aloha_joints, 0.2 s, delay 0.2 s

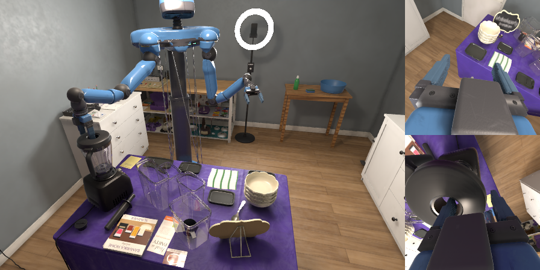R joints 40 63 49 -1 -111 11, 574 -639 426, 0 -2 -100, -78 -63 1, 77. L joints 60 -1 133 54 -94 -43, 421 443 413, 87 -11 -48, -12 -99 0, 94. Torso joints 792. Base. Camera 1757 -350 1017, -83 25 -50, 30 95 -2
[1.042, -0.013, 2.327, 0.939, -1.639, -0.746, 1.00, 0.705, 1.101, 0.854, -0.011, -1.944, 0.185, 0.81, 0.792, 0.000, 0.000, 0.000]

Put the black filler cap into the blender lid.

[1.040, -0.015, 2.329, 0.937, -1.638, -0.745, 1.00, 0.747, 1.002, 1.188, 0.071, -1.956, 0.266, 0.81, 0.792, 0.000, 0.000, 0.000]
